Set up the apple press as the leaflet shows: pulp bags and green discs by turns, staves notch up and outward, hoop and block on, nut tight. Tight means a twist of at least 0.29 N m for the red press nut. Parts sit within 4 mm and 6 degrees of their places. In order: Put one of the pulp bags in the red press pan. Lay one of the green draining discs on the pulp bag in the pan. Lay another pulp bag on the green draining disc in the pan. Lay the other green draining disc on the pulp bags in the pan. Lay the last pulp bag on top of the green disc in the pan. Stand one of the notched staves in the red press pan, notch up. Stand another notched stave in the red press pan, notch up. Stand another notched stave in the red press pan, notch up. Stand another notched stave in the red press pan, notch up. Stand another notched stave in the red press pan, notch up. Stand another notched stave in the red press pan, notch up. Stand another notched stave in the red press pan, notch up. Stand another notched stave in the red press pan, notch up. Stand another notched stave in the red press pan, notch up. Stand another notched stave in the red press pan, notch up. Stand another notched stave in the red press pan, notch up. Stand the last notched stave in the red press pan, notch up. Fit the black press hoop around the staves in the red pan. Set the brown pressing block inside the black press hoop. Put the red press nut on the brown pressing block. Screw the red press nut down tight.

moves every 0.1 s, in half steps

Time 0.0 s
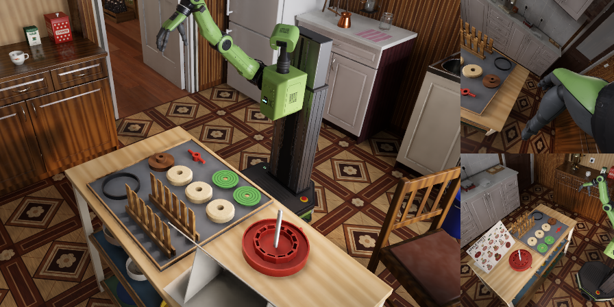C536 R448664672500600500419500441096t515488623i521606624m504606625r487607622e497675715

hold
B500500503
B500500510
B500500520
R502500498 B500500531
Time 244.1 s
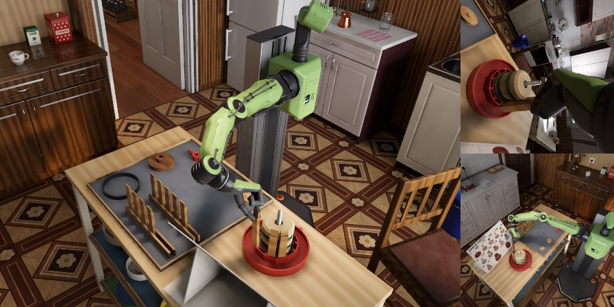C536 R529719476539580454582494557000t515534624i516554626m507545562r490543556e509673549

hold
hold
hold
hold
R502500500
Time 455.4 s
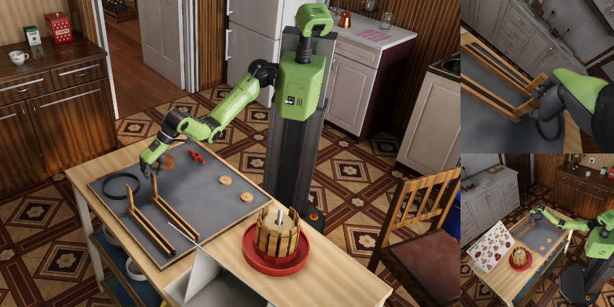C536 R440734538491599506424497435015t515526624i515567625m506543574r490541566e488728607

R500524500500500500500
hold
hold
Rt500505500i500496500
Rt500506500i500495500
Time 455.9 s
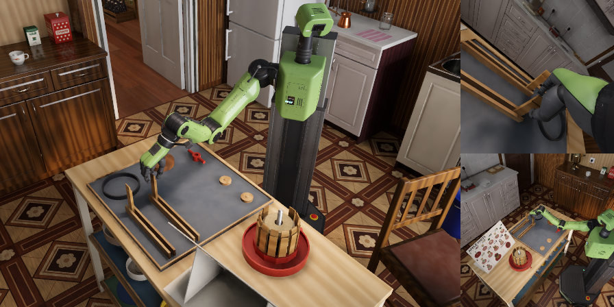C536 R440737538491599506424497435012t515528624i515565626m506543574r490541566e488729608

Rt500506500i500495500
Rt500505500i500495500
Rt500504500i500495500
Rt500504500i501494500
Rt500505500i501494500
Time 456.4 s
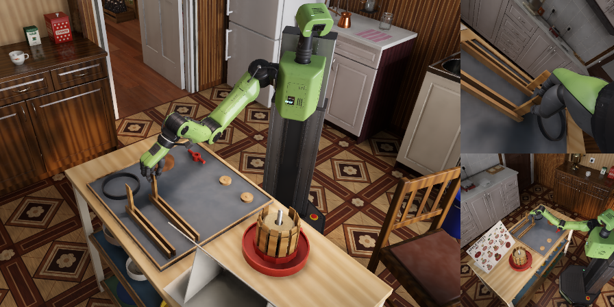C536 R440737538491599506424497435001t515535625i516558626m506543574r490541566e488729608

Rt500505500i501494500
Rt500504498i500496498
Rt501508497i501492496m500500498r500500498
Rt501512496i502488495m500500497r500500497
Ri502489496m500500497
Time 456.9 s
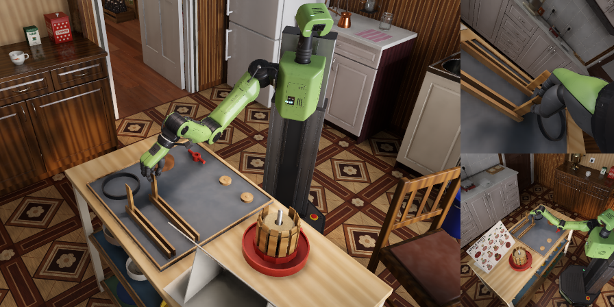C536 R440737538491599506424497435000t515536624i516556625m506543572r490541563e488729608

Rm500500497r500500497
Ri502489496m500500497r500500497
Rm500500497
R502498500m500500497r500501497
R502486500
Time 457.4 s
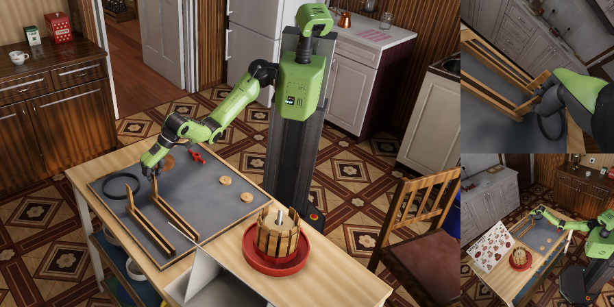C536 R440737538491599506424497435000t515536624i516556625m506544568r490541560e488729608

R500472500t502511496m500500497r500501497
R500462500
R500458500500498500500m500500497r500501498
R500464500
R500476502
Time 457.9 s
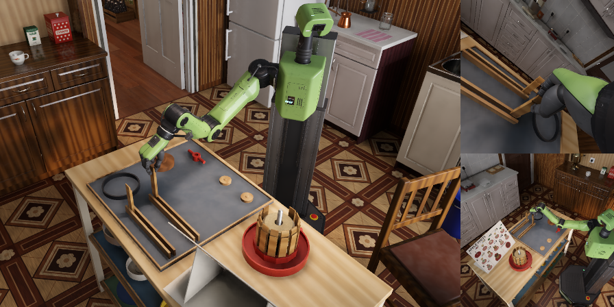C536 R440728538491599506425496434000t515536624i516556625m507544564r490543556e487725605

R500490502m500501499
R500496500
hold
hold
R510496488502492502500
R521490475503482504500
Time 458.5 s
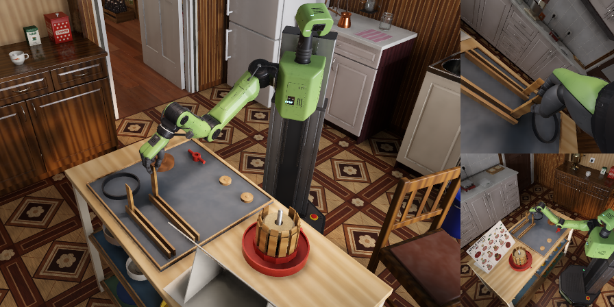C536 R441727537490599506427497431000t515536624i516556625m507545563r490543556e487724604

R531484465506474507500
R537480460506468509500
R538478457506466509500
R537480460506468509500
R531482465504474509500
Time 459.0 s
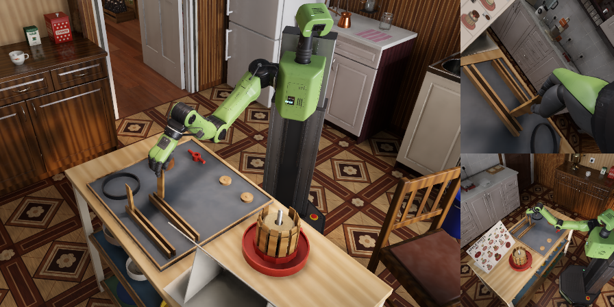C536 R450722527480598507449496414000t515536624i516556625m507545563r490543556e493720598

R525486474504480507500
R514490487501488504500
R505496495
hold
hold
B500500501
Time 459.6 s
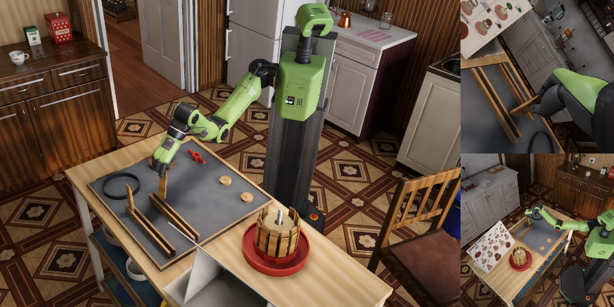C536 R452720524477597506456495410000t515536624i516556625m507545563r490543556e495719595

B497500507
B491500520
R504498499 B484500534
B478499547
B473499557
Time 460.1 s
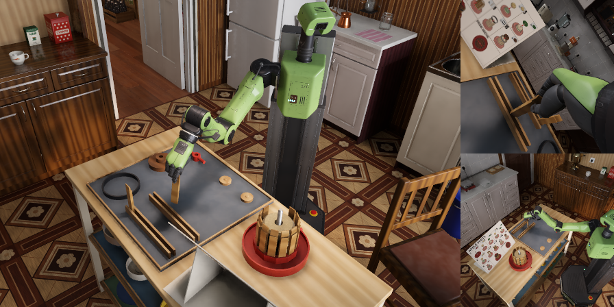C536 R467720518477597504464495407000t515536624i516556625m507545563r490543556e503719593

R502498502 B469498566
B466498572
B464498575
B464498575
R500500500 B466498574
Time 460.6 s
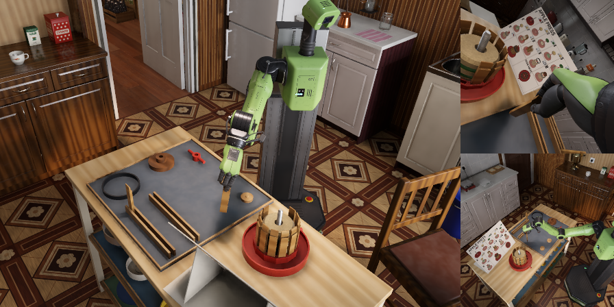C536 R512720510477597498490495401000t515536624i516556625m507545563r490543556e527719591

B469498569
B473498560
B478499548
R498500500 B483499535
B490500522
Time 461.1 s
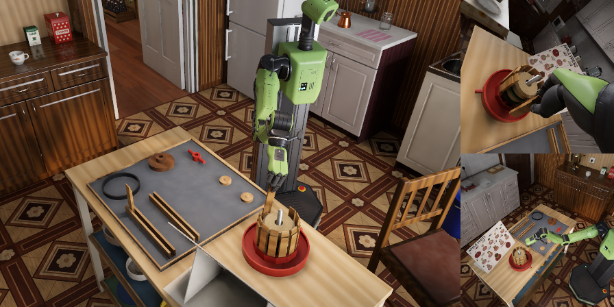C536 R547720511477597493510495401000t515536624i516556625m507545563r490543556e545719593

R498500498
R497502496
hold
hold
hold
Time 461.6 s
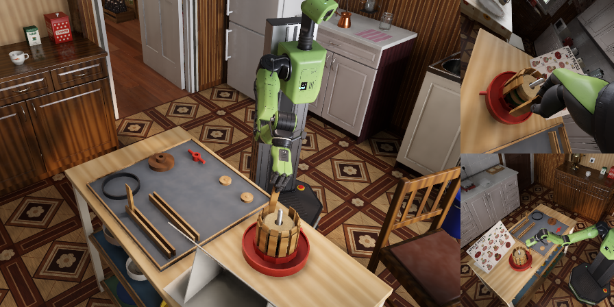C536 R548720510477597493511496401000t515536624i516556625m507545563r490543556e546719593

B500500500
hold
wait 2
R500500500500500500500
R501502496
R502510479500496502500
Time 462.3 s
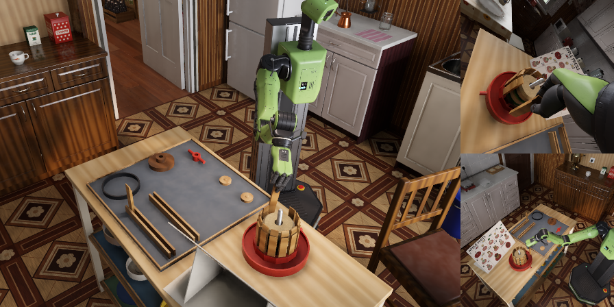C536 R549720511477597493511495401000t515536624i516556625m507545563r490543556e546719593

R502518463498492502500
R502526463498494502500t503511497
R502528471498496502500
R503524483
R502516491
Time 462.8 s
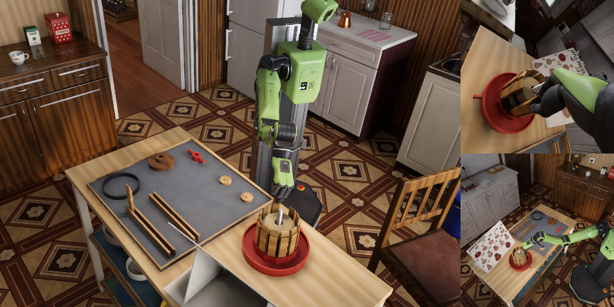C536 R549726503476597492515495401000t516536624i516556625m507545563r490543556e548717592

R502508498500500500500
hold
hold
R502498500500498502500
R504500499501496504500
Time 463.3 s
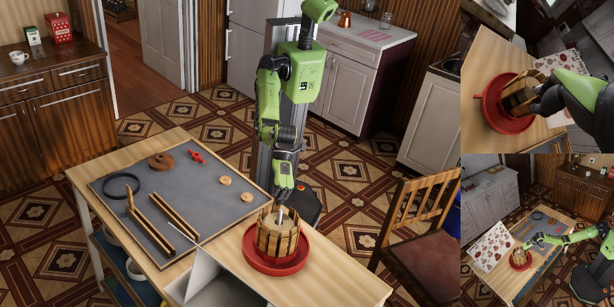C536 R549727502476597492517496402000t517536624i516556625m507545563r490543556e548717592

R504500499503494504500
R502502500503496504500
R502500500503496504500
R504502499503496504500t501511496
R504504499502496502500
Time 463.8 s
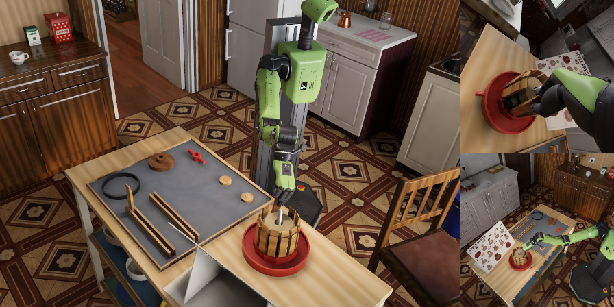C536 R550728502473596493521498402000t517536624i516556625m507545563r490543556e549716592

R504510499
R504508501
R507504503
R507498505
R503500505
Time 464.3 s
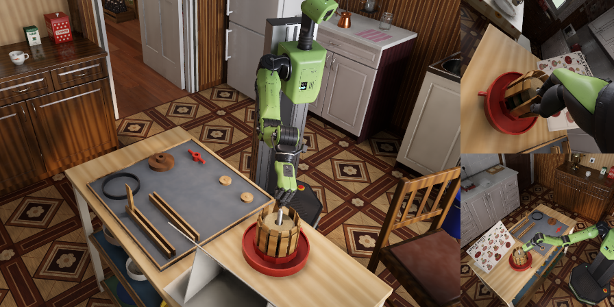C536 R551729502473596493522499402000t516536624i516556625m507545563r490543556e549717592

R501504504
R498508502
R489508498498500502500
R481508496497498505500
R479508496497498505500
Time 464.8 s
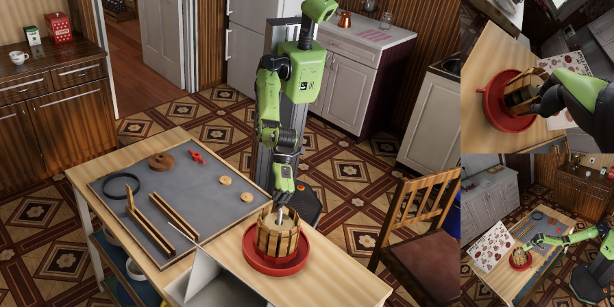C536 R549731502471595492522498403000t516536624i516556625m507545563r490543556e548718593

R483508497499500504500
R490506500
Rt500511497
hold
hold
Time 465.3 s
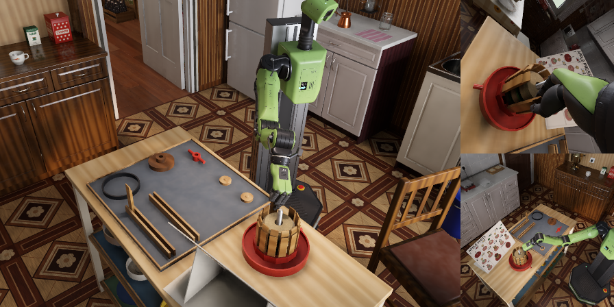C536 R547732502470595492522498402000t516536624i516556625m507545563r490543556e547719593

R500500500t500506498i501494498
Rt501500500i500499500
Rt501498500i500502500
Rt500497500i499503500
Rt500497500i500504500
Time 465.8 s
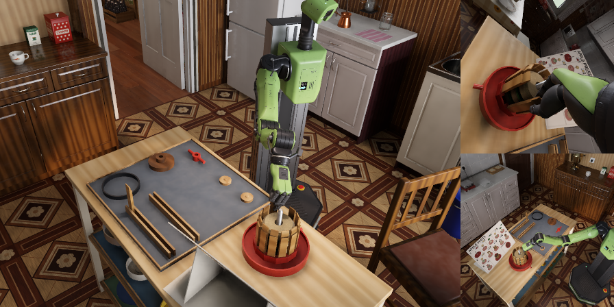C536 R547732502470595492522498402003t517534625i516558626m507545563r490543556e547719593

Rt499495500i499506500m500500502r500499502
Rt499497500m500499505r500499505
Rm500499504r500497506
Rt499499500m500499507r500498506
Rm500500504r500499505
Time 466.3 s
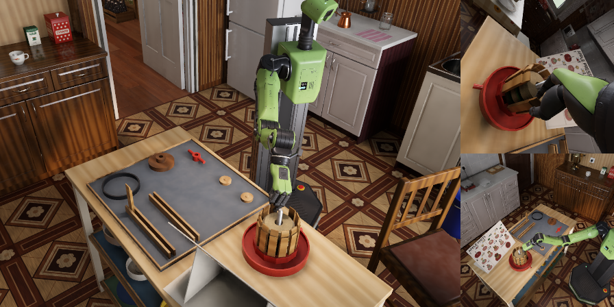C536 R547732502470595492522498402009t515530625i515564626m507543570r490540563e547719593

R500490500m500501504
R500476500m500500502
R500464500500498500500m499500502r500500501
R500460500m499500502
R500470500
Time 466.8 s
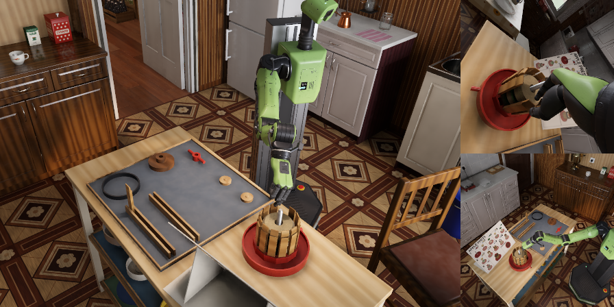C536 R547725502470595491523498403010t515529625i515564626m506544573r490540566e547715592

hold
R500498500m500500501
hold
hold
R492480500499506496500t500496500i500503500
R481464496498514492500
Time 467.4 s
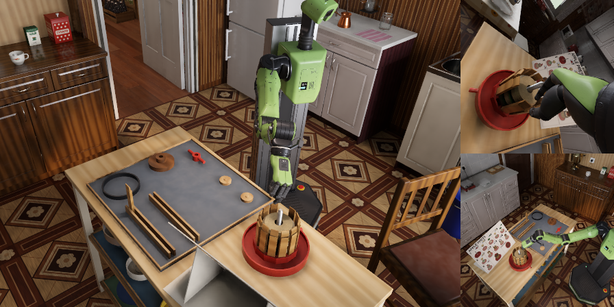C536 R546722502472596492520498402012t515527625i515566626m506544574r490540566e547714591

R470466494499520486500
R464484493501526484500
R460498492501528484500
R460506494499530484500
R462508494499530484500
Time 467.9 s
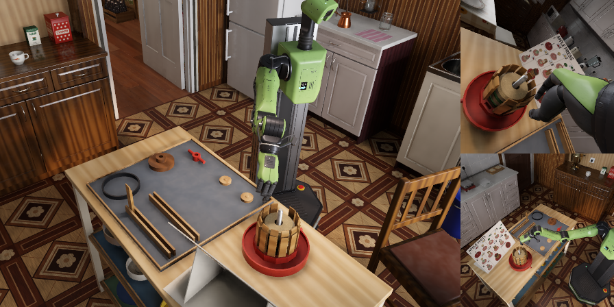C536 R537720500485599497496496400015t515525625i516567626m506544574r490540566e543707590

R462508494499528484500
R469506496498522488500
R477506499498516492500
R487504499499510494500
R496500499500504498500
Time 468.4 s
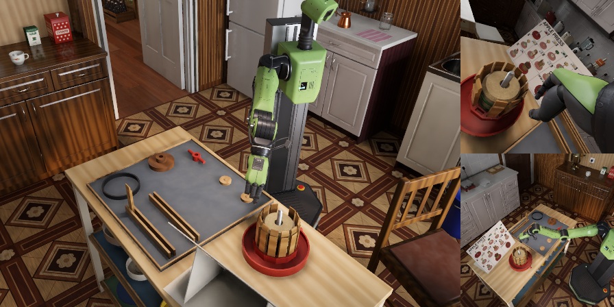C536 R531721499493600498480496402015t515525625i516567626m506544574r490540566e539706590

hold
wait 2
B500500499
B504500493
B510500482
R498500498 B518499467
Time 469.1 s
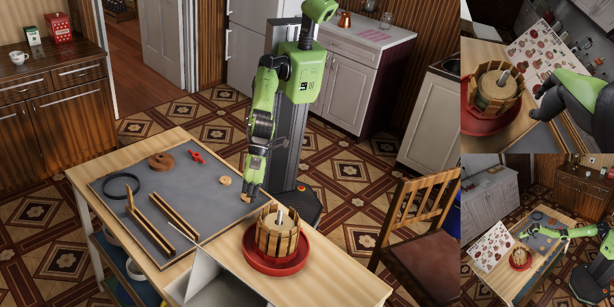C536 R529721499493600498479496402015t515525625i516567626m506544574r490540566e537706589

B525499454
R496502499 B532498444
B537498436
B540497428
R498502500 B542497424
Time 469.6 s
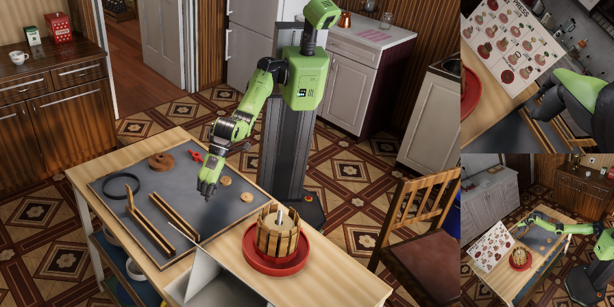C536 R494721499492600499461496408015t515525625i516567626m506544574r490540566e518706586

B543497422
B544497423
B542497425
B538497431
R500498502 B533498440
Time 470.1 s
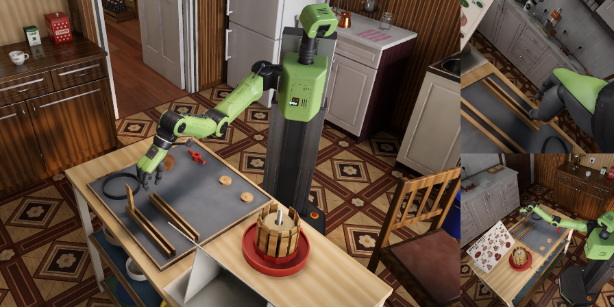C536 R440721513492600502435497424015t515525625i516567626m506544574r490540566e492706588

B528498451
R504498499 B522499462
B515499474
R504498499 B507500488
R504496501
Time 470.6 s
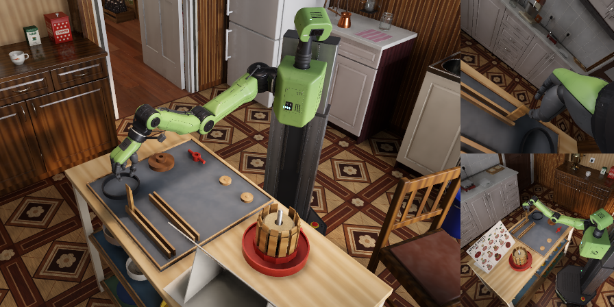C536 R420721522493600503426497433015t515525625i516567626m506544574r490540566e481706590

hold
hold
hold
B500500500
hold
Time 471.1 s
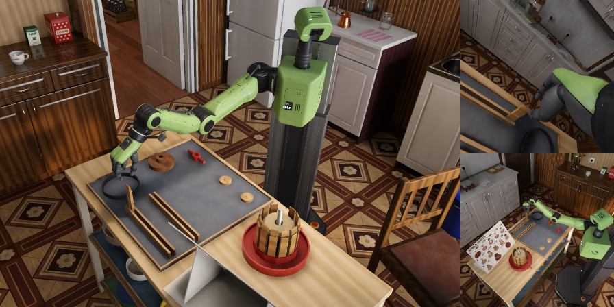C536 R421721522493600502426496433015t515525625i516567626m506544574r490540566e481706590

hold
hold
hold
R502522500500502500500
R502546500500504500500
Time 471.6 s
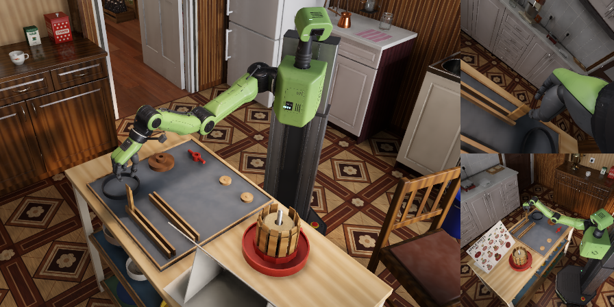C536 R421724522493600503425496433015t515525625i516567626m506544574r490540566e481707591

R502560500
R502556500500502500500
R502548500500502500500
R502540500
R500524500
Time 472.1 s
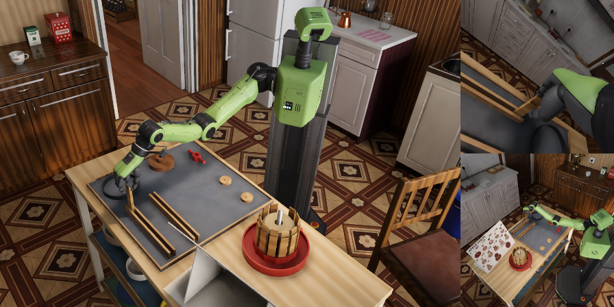C536 R421737522493600503424497435015t515525625i516567626m506544574r490540566e482715593

R500510500500500500500
hold
Rt500506500i500495500
Rt500507500i500494500
Rt500507500i500494500
Rt500506500i500494500
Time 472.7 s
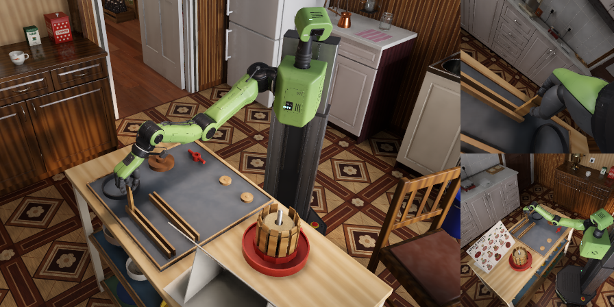C536 R421737522493600503424496435008t515531625i516563626m506544574r490540566e482715593

Rt500505500i500494500
Rt500506500i501494500
Rt500506500i501493500
Rt500505498i501495498
Rt501508496i502490496m500500498r500501498
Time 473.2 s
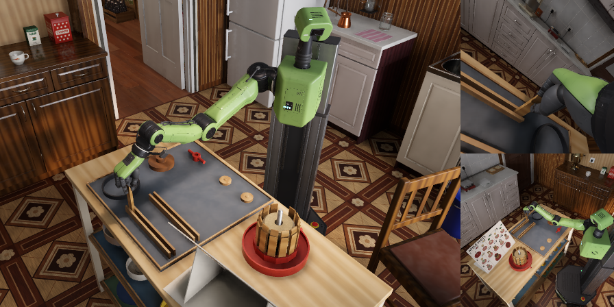C536 R421737522493600503424496435000t515536626i516557627m506544574r490540566e482715593

Rt501512495i502487494m500500497r500500497
Rm500500497
Rt501513496i501489496m500500497r500500497
Rm500500497r500500497
Rt502513496m500500497
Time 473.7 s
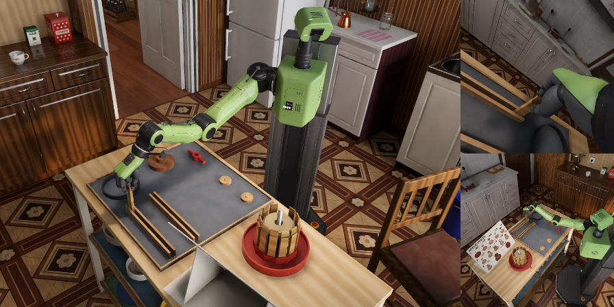C536 R421737522493600503424497435000t515536624i516556625m506544570r490540562e482715593

Rm500500497r500501497
hold
Ri502488496m500500497r500501497
R502498500
Rm500500497r500501498
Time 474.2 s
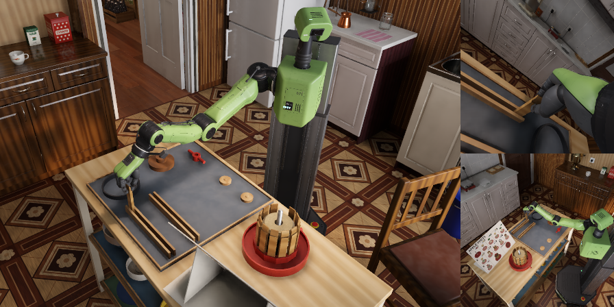C536 R421737522493600503424497435000t515536624i516556626m506544566r490541557e482715593

hold
Rm500501498r500501499
hold
hold
R500486500
R500472500
